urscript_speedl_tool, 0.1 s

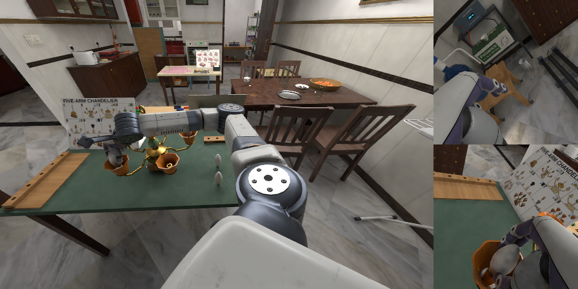R -391 404 392, -24 97 -10, -76 -12 63, 26, tips 13 28 123, 24 69 125, 6 69 125, -10 41 57, -22 41 52. L -607 297 -391, -9 100 0, 99 9 5, 96, tips 15 10 124, 24 -101 126, 6 -104 125, -10 -40 66, -22 -39 59. Base. Head -63 40. Camera 1373, 0 64 77, 100 0 0

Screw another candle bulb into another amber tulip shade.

speedl(in_tool([0.009, 0.004, 0.001, -0.35, -0.22, 1.19]), a=5) # right
rq_move(226) # right
set_thumb([0.000, 0.000, 0.000]) # right
set_index([0.000, 0.000, 0.000]) # right
set_middle([0.000, 0.000, 0.000]) # right
set_ring([0.000, 0.000, 0.000]) # right
set_little([0.000, 0.000, 0.000]) # right
speedl(in_tool([0.000, 0.000, 0.000, 0.00, 0.00, 0.00]), a=5) # left
rq_move(0) # left
set_thumb([0.000, 0.000, 0.000]) # left
set_index([0.000, 0.000, 0.000]) # left
set_middle([0.000, 0.000, 0.000]) # left
set_ring([0.000, 0.000, 0.000]) # left
set_little([0.000, 0.000, 0.000]) # left
set_base([0.000, 0.000, 0.00])
set_head([0.00, 0.00])
